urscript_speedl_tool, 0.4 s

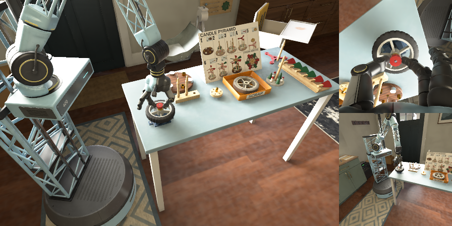R -69 688 760, -1 100 0, -98 -1 19, 28, tips 0 -26 175, 30 94 177, 0 25 178, -30 94 176. Base. Camera 803, -2 70 71, 100 3 0

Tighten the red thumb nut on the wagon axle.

speedl(in_tool([0.001, 0.001, 0.001, 0.01, 0.00, -1.08]), a=5)
rq_move(203)
set_thumb([0.000, -0.022, 0.006])
set_index([0.000, 0.000, 0.000])
set_middle([0.000, 0.029, 0.008])
set_ring([0.000, 0.000, 0.000])
set_base([0.000, 0.000, 0.000])
